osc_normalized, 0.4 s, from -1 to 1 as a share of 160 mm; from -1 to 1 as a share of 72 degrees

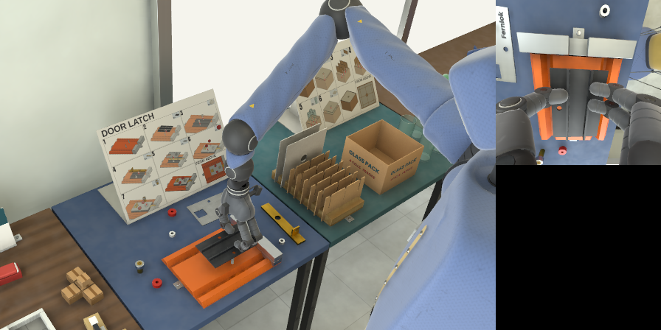R 625 -130 71, -4 0 -100, -94 33 3, 33, tips 0 -28 159, 15 27 160, -15 27 160. Base. Camera 73 862 1283, 37 -68 -64, -85 -52 7

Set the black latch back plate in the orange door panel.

[0.003, -0.001, -0.016, 0.008, 0.006, 0.000, 0.76, 0.000, 0.000, 0.000, 0.000, 0.000, 0.000, 0.000, 0.000, 0.000, 0.000, 0.000, 0.000]
